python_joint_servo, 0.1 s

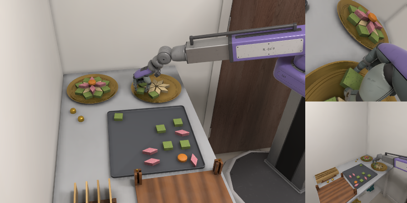R joints 40 76 164 -2 -40 4, 624 -462 843, 0 0 -100, 74 -67 -1, 14, tips 15 24 122, 15 73 123, 7 32 71, -7 28 65, -17 31 57. Torso joints 696. Camera 1209 662 1753, -40 -68 -61, -87 49 2
arm.servo_j([0.693, 1.333, 0.164, -0.038, -0.693, 0.062])
arm.gripper.move(0.014)
arm.move_thumb(0.015, 0.024, 0.122)
arm.move_index(0.015, 0.073, 0.123)
arm.move_middle(0.007, 0.032, 0.071)
arm.move_ring(-0.007, 0.028, 0.065)
arm.move_little(-0.017, 0.031, 0.057)
torso.move(0.696)

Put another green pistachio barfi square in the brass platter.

arm.servo_j([0.694, 1.334, 0.165, -0.034, -0.700, 0.060])
arm.gripper.move(0.015)
arm.move_thumb(0.015, 0.023, 0.122)
arm.move_index(0.015, 0.073, 0.122)
arm.move_middle(0.007, 0.032, 0.070)
arm.move_ring(-0.007, 0.028, 0.064)
arm.move_little(-0.016, 0.030, 0.058)
